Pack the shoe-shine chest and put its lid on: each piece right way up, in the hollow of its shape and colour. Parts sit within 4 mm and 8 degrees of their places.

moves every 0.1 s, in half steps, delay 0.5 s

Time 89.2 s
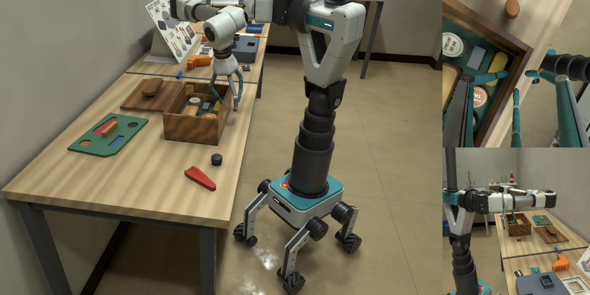C534 R512645539518596519597487477047t500470699i526515699m474515699e466575609

R500500500t500495501
hold
Rt500495501
Rt500494501
R502496501
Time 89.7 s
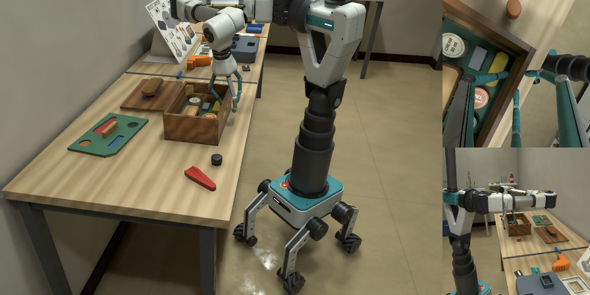C534 R511645539518597519597487477045t500473699i526515699m474515699e466576610

R506486500
R506470498
R498446494
R487424489t500502500
R468402482498500501500t500503499e502446499
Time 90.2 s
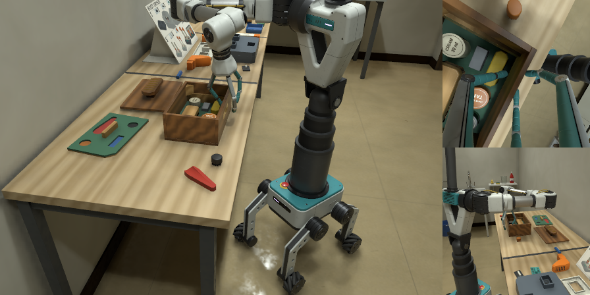C534 R511645539517597519597487477047t500470699i526515699m474515699e466576610

R447396475499500502500t500503499
R422406466497502503500
R400428462495502505500e503464497
R384454458493502506500e504464501
R375474456492502508500e503472497
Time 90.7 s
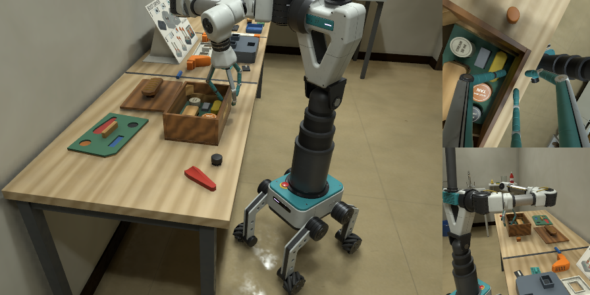C534 R510636538518597519597487477049t500467700i526515699m474515699e466572610

R372492457492504508500e500492494
R372504457493504510500e498506484
R370514460493504510500e496518485
R372520459491502511500e496518478
R372524459491502511500e495522476
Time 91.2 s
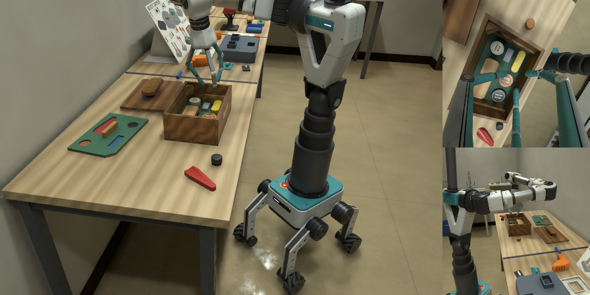C534 R491621530516598516597488477047t500470699i526515699m474515699e466562609

R372526459491502511500e496520472
R374530459491504511500e496520464
R374532459491504511500e498520457
R374534459491504513500e499520451
R377536460491502513500e498520442
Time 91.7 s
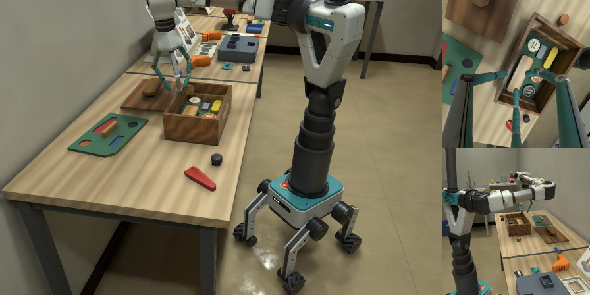C534 R463623521511599510596492475047t500470699i526515699m474515699e466562605

R378542459493502510500
R385544462494502508500
R399544466496502507500
R420544473
R444540478497500505500
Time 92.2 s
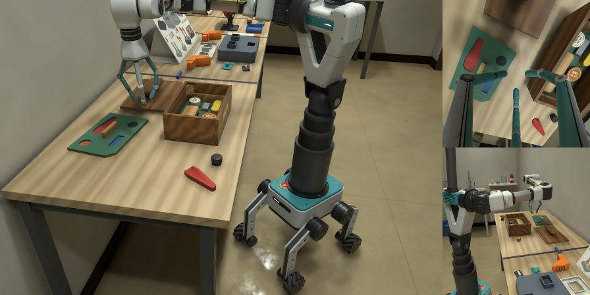C534 R436629512505600504596496473047t500470699i526515699m474515699e465565597

R465534487
R485520492
hold
hold
hold
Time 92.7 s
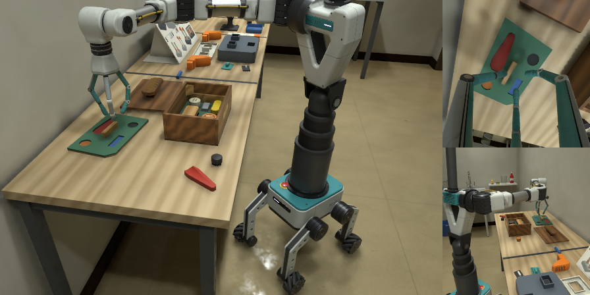C534 R414639505502600501596499472047t500470699i526515699m474515699e466570581

R502498501
hold
hold
hold
R504498501
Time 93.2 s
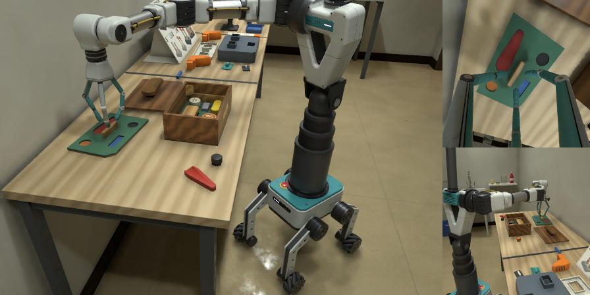C534 R410642503500600500596500472047t500470699i526515699m474515699e467572577

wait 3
R507510502t500503500i497499500m503499500
R507524502t500504500i494497499m506497499
R507534504t500515496i481489494m519489494
R507536502t500502500i497498500m503498500e501514498
R504528501t500497501i505503502m495503502
R504522501i512507504m489507504
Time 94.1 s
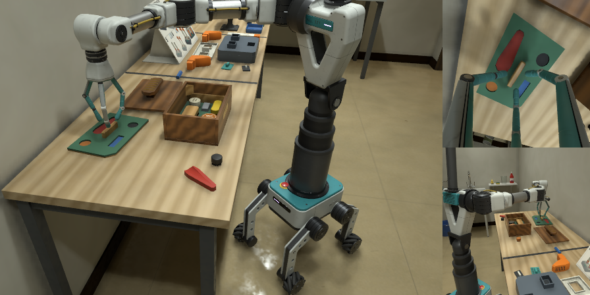C534 R410643504500600500596500472047t500470699i526515699m474515699e467572577

Ri513508504m487508504
Ri515508505m487507504
Ri517510507m498501500
Ri518512508
Ri520513508m503498499
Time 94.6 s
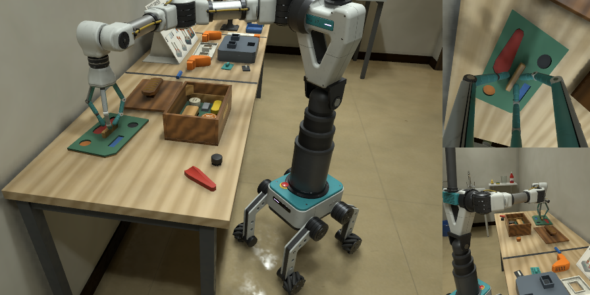C534 R411647504500600499596500472025t500474699i513508696m487508696e467574578

Ri522515509
R505514503t500495500i528519508m497502500
R505504503i531520508
R505494505i533522508m497502500
R503480503i508505501
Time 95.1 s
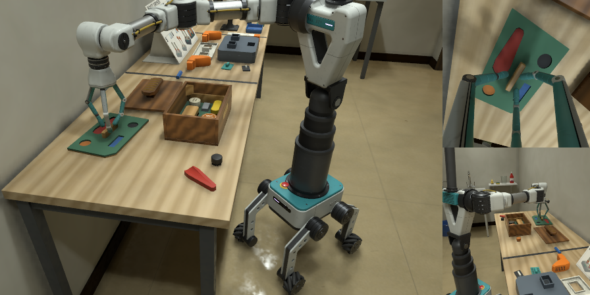C534 R411648504500600500596500472035t500473699i515507694m475514699e467574577

R504468501i487492497
Ri483489497
Ri488492498
R504496499
hold
hold
